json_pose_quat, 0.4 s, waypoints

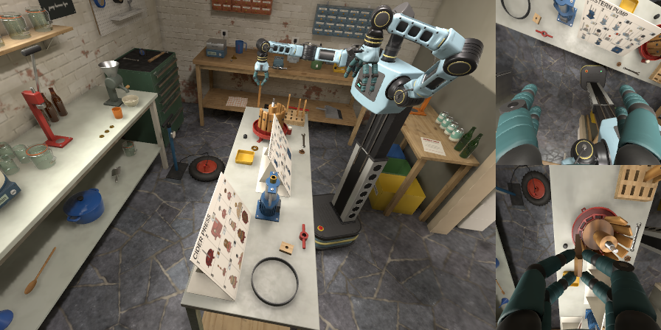R 589 -378 374, -2 0 -100, -95 30 2, 8, tips 19 -11 131, 19 12 131, -19 10 130, -19 -11 130. L 368 259 645, 0 0 -100, 0 -100 0, 112, tips 19 66 131, 19 -66 131, -19 -66 131, -19 66 131. Base. Camera 1007 1108 1022, -18 -73 -66, -98 20 6
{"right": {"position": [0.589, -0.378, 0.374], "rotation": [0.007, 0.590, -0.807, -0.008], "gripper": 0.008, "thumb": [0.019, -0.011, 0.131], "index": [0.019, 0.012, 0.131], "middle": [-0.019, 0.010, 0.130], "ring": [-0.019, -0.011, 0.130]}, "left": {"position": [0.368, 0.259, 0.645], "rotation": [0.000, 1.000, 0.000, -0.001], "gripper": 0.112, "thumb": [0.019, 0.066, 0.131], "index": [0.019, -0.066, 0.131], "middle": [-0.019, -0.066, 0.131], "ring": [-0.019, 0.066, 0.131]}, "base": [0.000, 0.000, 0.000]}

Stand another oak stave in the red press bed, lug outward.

{"right": {"position": [0.583, -0.370, 0.281], "rotation": [0.006, 0.590, -0.807, -0.008], "gripper": 0.000, "thumb": [0.019, -0.004, 0.128], "index": [0.019, 0.000, 0.126], "middle": [-0.019, 0.000, 0.126], "ring": [-0.019, -0.001, 0.126]}, "left": {"position": [0.368, 0.258, 0.646]}}
